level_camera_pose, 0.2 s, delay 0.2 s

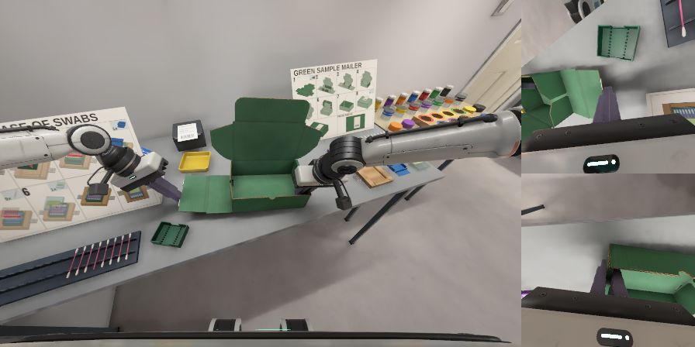R 133 475 344, -15 93 33, -99 -11 -13, 9. L -247 454 306, 41 91 6, -90 42 -11, 0. Base. Head 0 48. Camera 495, 0 74 67, 100 0 0
R533619336485593533401489487009 L438614326541591506410542489000 B500500500 E500500

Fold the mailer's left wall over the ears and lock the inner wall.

R533619336489594533401493487008 L446601327541591506410542489024
